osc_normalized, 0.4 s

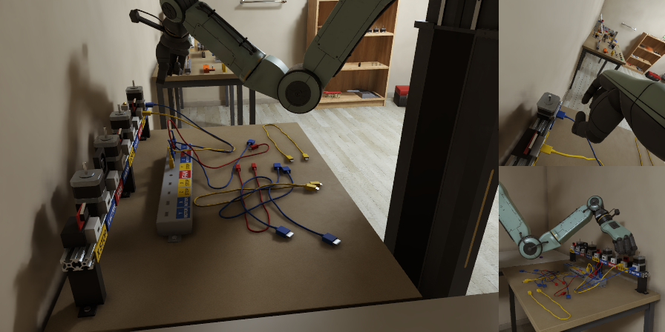R 508 -442 169, 26 -10 -96, -32 -95 1, 10, tips 22 35 128, 23 77 131, 8 53 90, -14 48 80. Base. Camera 678 674 434, -32 -84 -43, -93 36 -1

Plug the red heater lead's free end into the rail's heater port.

[-0.107, 0.073, -0.066, 0.002, -0.015, 0.099, 0.90, 0.000, 0.024, -0.003, 0.007, -0.020, -0.002, 0.000, 0.000, 0.000, 0.000, 0.000, 0.000, 0.000, 0.000, 0.000]
